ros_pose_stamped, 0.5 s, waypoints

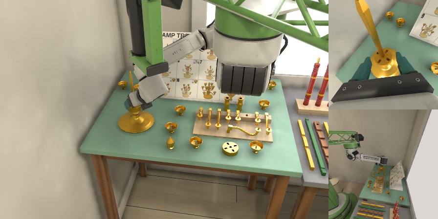R 785 102 113, 73 3 -68, 5 -100 0, 70. Base. Camera -120 425 765, 73 -36 -59, -47 -88 -4
pose: {position: {x: 0.7852, y: 0.1018, z: 0.1131}, orientation: {x: -0.916, y: -0.022, z: -0.400, w: 0.008}}
gripper: {position: 0.0695}
base: {forward: 0.0000, left: 0.0000, turn_left: 0.000}

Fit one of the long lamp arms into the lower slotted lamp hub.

pose: {position: {x: 0.6567, y: -0.0105, z: 0.1373}, orientation: {x: -0.952, y: -0.213, z: -0.216, w: 0.037}}
gripper: {position: 0.0525}
base: {forward: 0.0001, left: 0.0000, turn_left: 0.000}
